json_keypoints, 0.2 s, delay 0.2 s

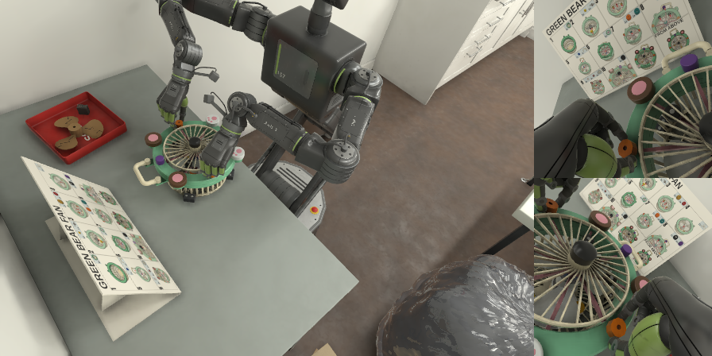R 445 -178 132, -1 -1 -100, 96 28 -2, 12, tips 14 27 124, 15 64 126, 7 44 74, -10 40 66, -21 39 60. L 494 47 135, 0 -1 -100, -99 -15 0, 9, tips 15 -32 125, 15 -67 126, 6 -43 74, -10 -40 66, -21 -39 59. Base. Camera 921 536 962, -50 -35 -79, -68 72 12
{"right": {"points": [446.8, -176.0, 251.9, 429.5, -182.2, 132.2, 460.7, -173.1, 131.6], "thumb": [14.4, 26.6, 124.4], "index": [15.0, 64.3, 125.8], "middle": [6.5, 43.8, 74.4], "ring": [-9.5, 39.7, 66.3], "little": [-21.1, 39.3, 59.8]}, "left": {"points": [493.8, 48.1, 254.8, 479.5, 44.7, 134.8, 507.8, 49.1, 134.7], "thumb": [14.7, -31.6, 125.1], "index": [15.0, -67.4, 125.5], "middle": [6.5, -43.1, 73.8], "ring": [-9.8, -40.1, 66.1], "little": [-21.1, -39.1, 59.3]}, "base": [0.0, 0.0, 0.000]}

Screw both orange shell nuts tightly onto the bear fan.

{"right": {"points": [446.8, -174.0, 251.7, 435.9, -170.9, 131.8, 454.4, -178.7, 131.6], "thumb": [16.0, 34.9, 123.5], "index": [16.6, 55.8, 124.0], "middle": [6.5, 43.9, 72.5], "ring": [-9.5, 40.7, 64.4], "little": [-21.1, 39.3, 57.9]}, "left": {"points": [494.4, 49.9, 253.8, 485.7, 54.6, 133.8, 503.0, 44.5, 133.8], "thumb": [15.7, -39.7, 122.0], "index": [16.2, -57.6, 123.0], "middle": [6.5, -43.1, 70.4], "ring": [-9.9, -40.1, 63.1], "little": [-20.2, -39.1, 56.1]}, "base": [0.0, -0.1, 0.000]}
